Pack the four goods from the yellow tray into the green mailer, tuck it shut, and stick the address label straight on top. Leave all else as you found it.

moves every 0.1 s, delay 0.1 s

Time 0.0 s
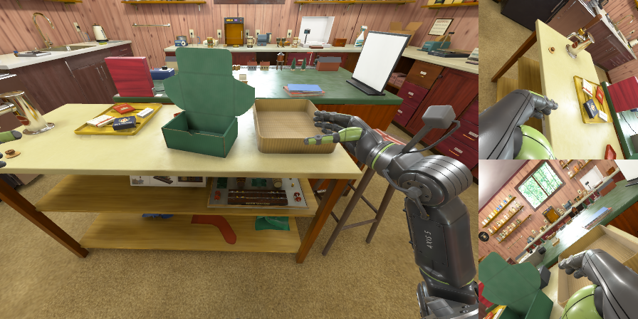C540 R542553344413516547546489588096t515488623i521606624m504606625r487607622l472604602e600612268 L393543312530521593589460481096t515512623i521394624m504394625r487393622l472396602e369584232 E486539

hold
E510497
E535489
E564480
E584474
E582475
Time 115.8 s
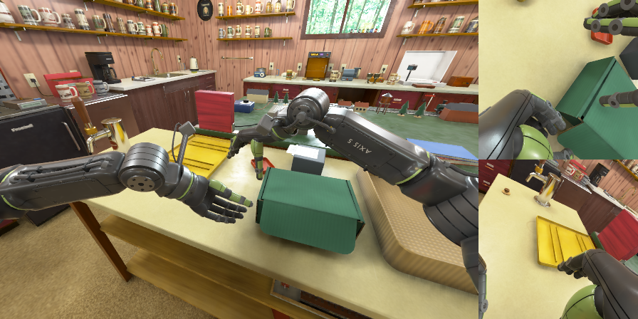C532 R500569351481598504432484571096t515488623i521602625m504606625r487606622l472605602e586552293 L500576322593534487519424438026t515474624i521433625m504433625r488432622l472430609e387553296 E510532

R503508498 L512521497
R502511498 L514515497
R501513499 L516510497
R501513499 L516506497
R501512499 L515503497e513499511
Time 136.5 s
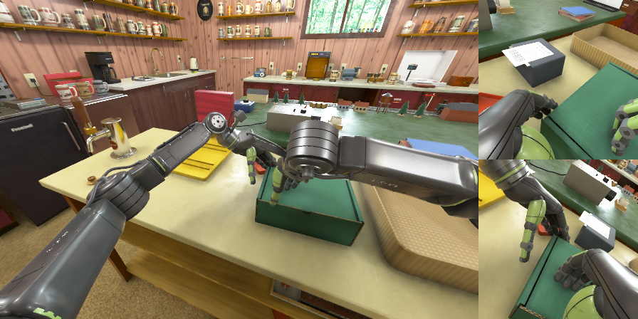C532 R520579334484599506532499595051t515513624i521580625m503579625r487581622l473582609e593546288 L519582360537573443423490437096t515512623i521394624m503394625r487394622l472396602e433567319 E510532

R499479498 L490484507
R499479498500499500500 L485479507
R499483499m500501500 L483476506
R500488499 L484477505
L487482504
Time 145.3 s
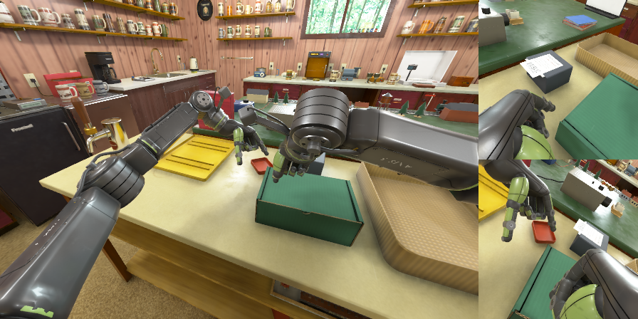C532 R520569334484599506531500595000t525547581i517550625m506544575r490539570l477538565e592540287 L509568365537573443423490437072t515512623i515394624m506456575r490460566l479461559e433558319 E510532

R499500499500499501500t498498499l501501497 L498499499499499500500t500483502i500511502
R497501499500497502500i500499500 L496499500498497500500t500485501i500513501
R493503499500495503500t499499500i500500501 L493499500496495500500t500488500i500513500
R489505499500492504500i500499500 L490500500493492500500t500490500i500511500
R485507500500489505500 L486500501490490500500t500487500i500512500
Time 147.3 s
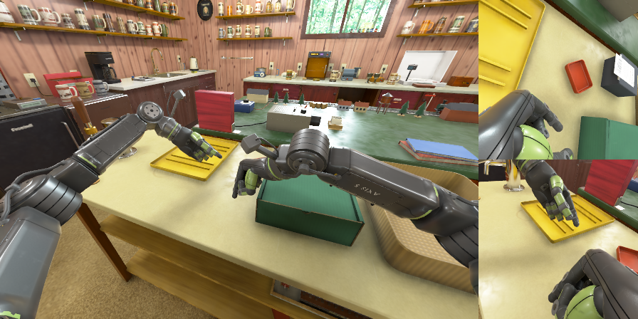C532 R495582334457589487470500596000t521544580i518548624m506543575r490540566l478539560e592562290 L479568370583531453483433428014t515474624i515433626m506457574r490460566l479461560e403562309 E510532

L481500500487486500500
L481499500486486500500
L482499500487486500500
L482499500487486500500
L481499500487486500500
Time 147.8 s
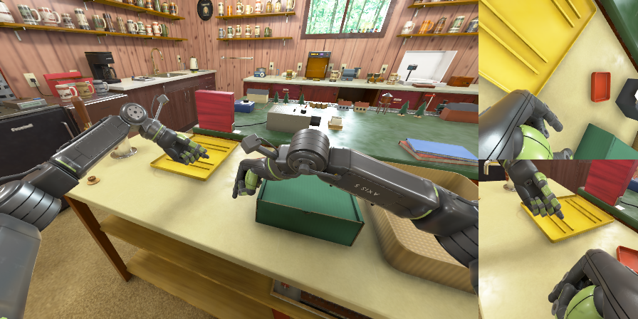C532 R495582334457589487470500596000t521544580i518548624m506543575r490540566l478539560e592562290 L470569372592521468499418443014t515474624i515433626m506457574r490460566l479461560e396562304 E510532

L482499500487486500500
L482499500487486500500
L482499499487486500500
L482499499487486500500
L482499500487486500500
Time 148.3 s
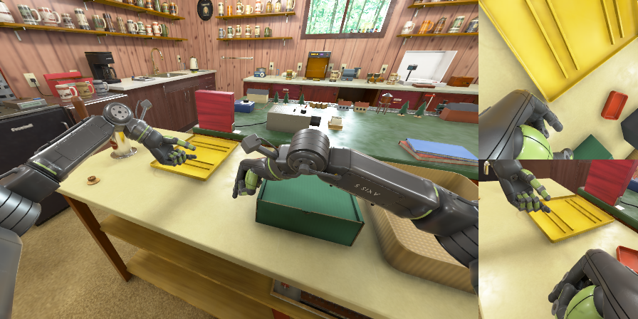C532 R495582334457589487470500596000t521544580i518548624m506543575r490540566l478539560e592562290 L460569373598516488511407466014t515474624i515433626m506457574r490460566l479461560e391561300 E510532

L483498500487487500500
L484498500487487500500e494493496
L486499500489488501500
L488499499492491501500
L492499499494494500500
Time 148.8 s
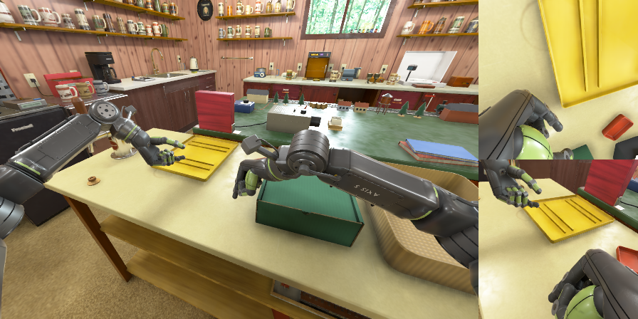C532 R495582334457589487471500596000t521544580i518548624m506543575r490540566l478539560e592562290 L450569375598516511517402495014t515474624i515433626m506457574r490460566l479461560e388559297 E510532

L495498499496496500500
L499498499498498500500
hold
L501499499
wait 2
R501495499 L501495499
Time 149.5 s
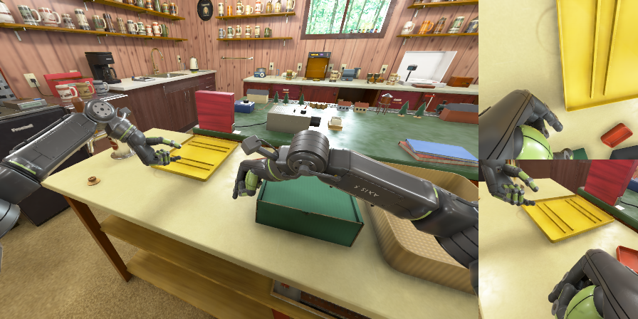C532 R495582334457589487471500596000t521544580i518548624m506543575r490540566l478539560e592562290 L447569375597517516517402503014t515474624i515433626m506457574r490460566l479461560e387558296 E510532

R501489499e499492501 L501488499e500490500
R501481499e499485501 L501480499e500482500
R501475499e498479501 L501474499e500478500
R500474499e499477501 L501474498e501478501
R500478499e499480501 L501478499e500480500
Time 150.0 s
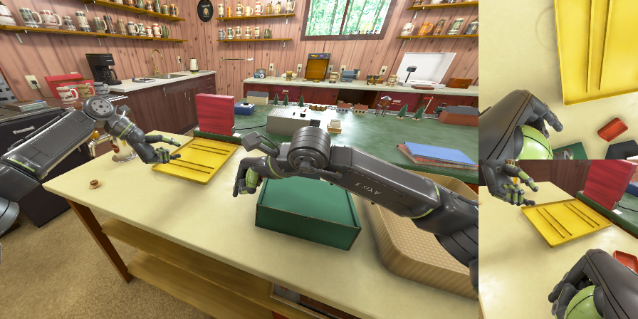C532 R495580334457589487471500596000t521544580i518548624m506543575r490540566l478539560e592561290 L447567375597517516517402503014t515474624i515433626m506457574r490460566l479461560e388557296 E510532

R501480499e499481500 L501480499e500481500
R501478499e500479500 L501478499e500479500
R501476499e500477500 L501476498e500478500
R501475498e500477500 L500475498e500477500
R501476498e500477500 L500476499e500477500
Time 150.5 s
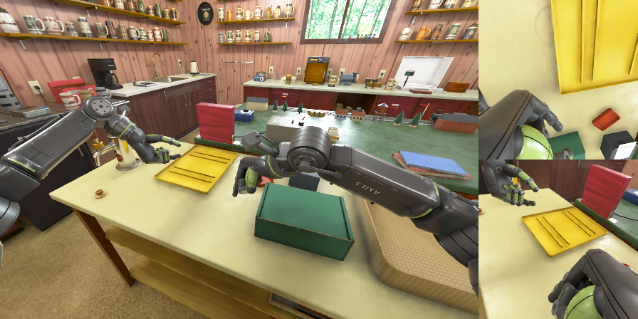C532 R495580334457589487470500596000t521544580i518548624m506543575r490540566l478539560e592561290 L447568375597517516517402503014t515474624i515433626m506457574r490460566l479461560e388557296 E510532

R501480499e500479500 L501479499e500478500
R501487499e500485500 L501486499e499484499
hold
hold
hold
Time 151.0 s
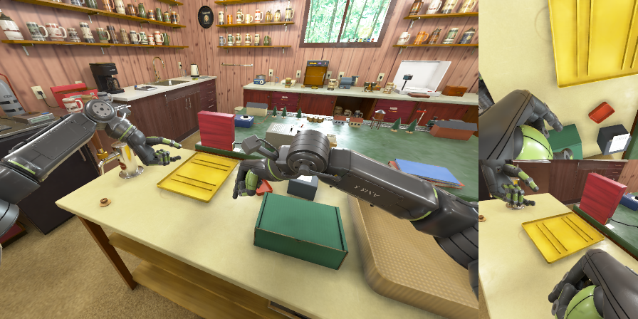C532 R495582334457589487471500596000t521544580i518548624m506543575r490540566l478539560e592562290 L447570375597517516517402503014t515474624i515433626m506457574r490460566l479461560e387558296 E510532

hold
hold
B500500498
B502499491
B505498479
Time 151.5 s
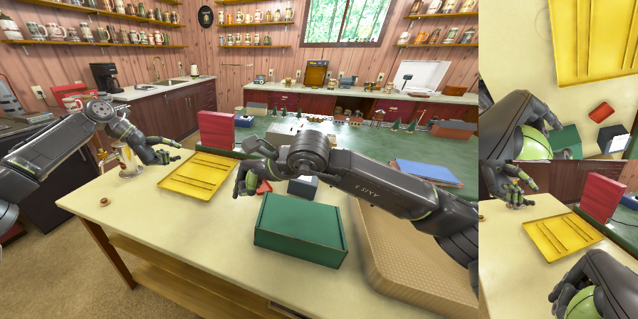C532 R495582334457589487471500596000t521544580i518548624m506543575r490540566l478539560e592562290 L447569375597517516517402503014t515474624i515433626m506457574r490460566l479461560e387558296 E510532

B509496466
B512494453
L503499500 B515492443
B517491435
B518491429
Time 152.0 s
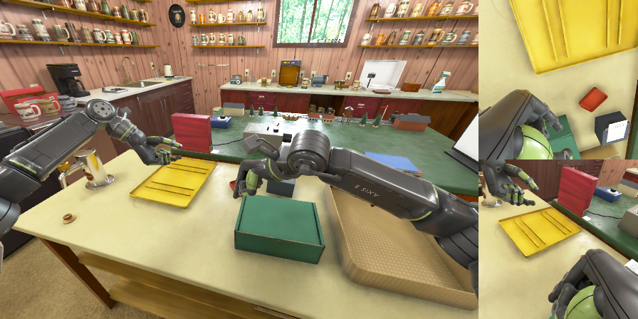C532 R496582334457589487471500596000t521544580i518548624m506543575r490540566l478539560e593562290 L447569375597517516517402503014t515474624i515433626m506457574r490460566l479461560e388558296 E510532

B518490425
B518490423
B518490425
B518491428
B516491435
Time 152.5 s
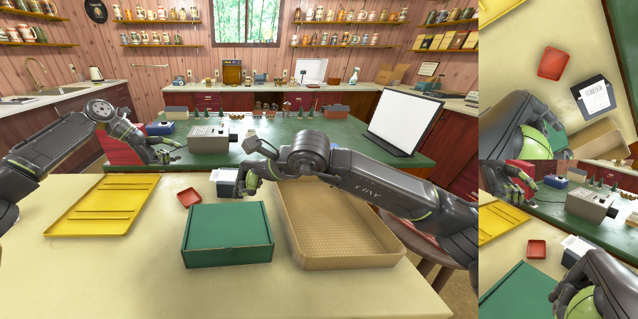C532 R495582333457589487471500596000t521544580i518548624m506543575r490540566l478539560e593562289 L447569375597517516517402503014t515474624i515433626m506457574r490460566l479461560e387558296 E510532

B514493443
B512494453
B509496465
B505497478
B502499491
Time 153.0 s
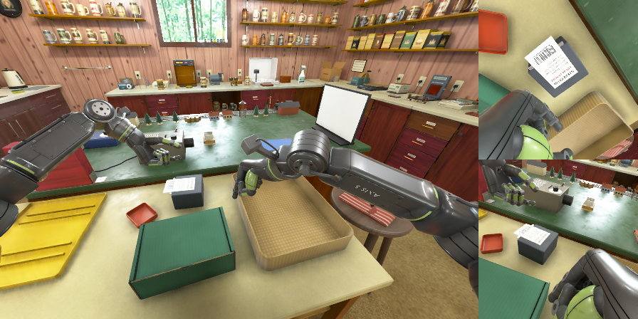C532 R495582333457589487470500596000t521544580i518548624m506543575r490540566l478539560e592562289 L447569374597518516517402503014t515474624i515433626m506457574r490460566l479461560e387558295 E510532

hold
hold
hold
hold
hold
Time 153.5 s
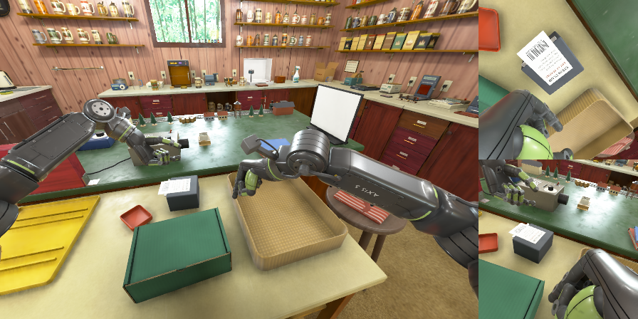C532 R495582334457589487470500596000t521544580i518548624m506543575r490540566l478539560e592562290 L447569375597517516517401503014t515474624i515433626m506457574r490460566l479461560e387558296 E510532

hold
hold
hold
E500507
R501499499 E500523
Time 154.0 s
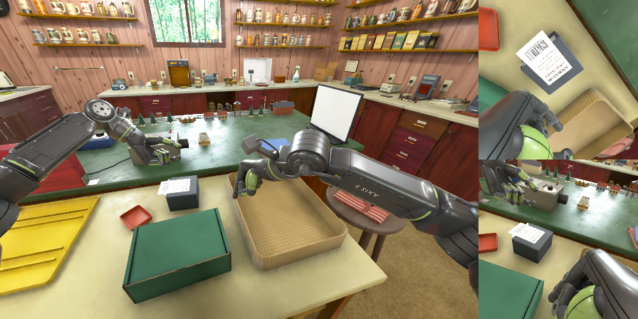C532 R495582334457589487471500596000t521544580i518548624m506543575r490540566l478539560e592562290 L447569375597517516517402503014t515474624i515433626m506457574r490460566l479461560e387558296 E510532

E500539
E500540
hold
hold
hold
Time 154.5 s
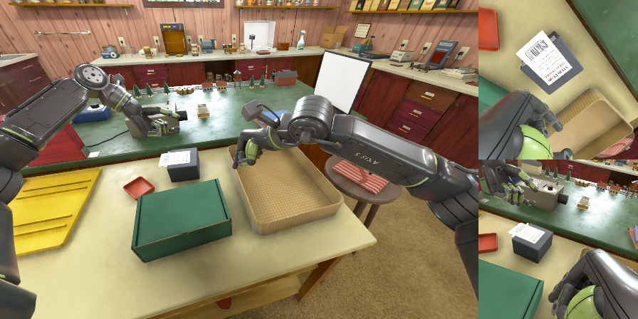C541 R495578335457589487470500595000t521544580i518548624m506543575r490540566l478539560e592559291 L446566376597517517517402503014t515474624i515433626m506457574r490460566l479461560e387554296 E510540

hold
hold
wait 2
L497503499t500499500i500501500
L492508499
L485516499
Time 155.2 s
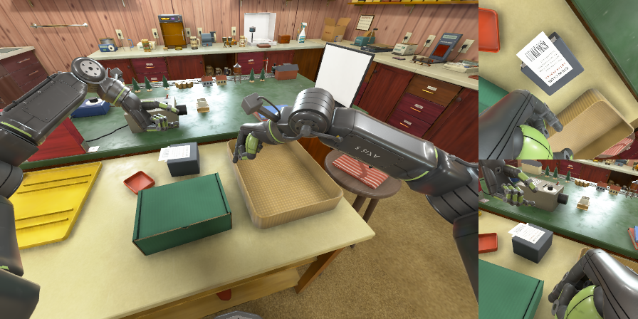C542 R495578335457589487470500595000t521544580i518548624m506543575r490540566l478539560e592558291 L446566376597517517517402503014t515474624i515433626m506457574r490460566l479461560e387554296 E510541

L479523499
L472530500
L468534500
L466536500500500501500
L466536500
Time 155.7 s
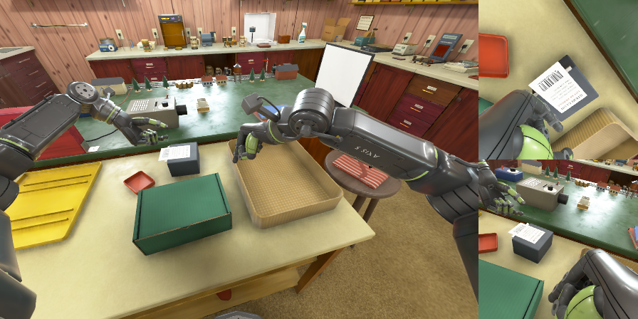C542 R495578335457589487470500595000t521544580i518548624m506543575r490540566l478539560e592558291 L433580377597517517517401503013t515473624i515434626m506457574r490460566l479461560e384559293 E510541

L467536500
L468535500
L471531499
L475526499
L483518499
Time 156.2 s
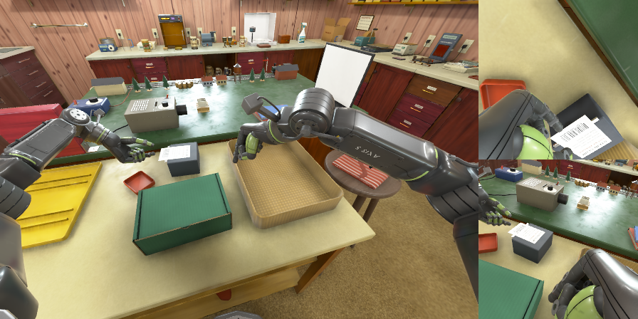C542 R495578335457589487470500595000t521544580i518548624m506543575r490540566l478539560e592558291 L414600378597517517517401503013t515473624i515434626m506457574r490460566l479461560e385565293 E510541

L490511499
L496505499
hold
hold
hold
hold
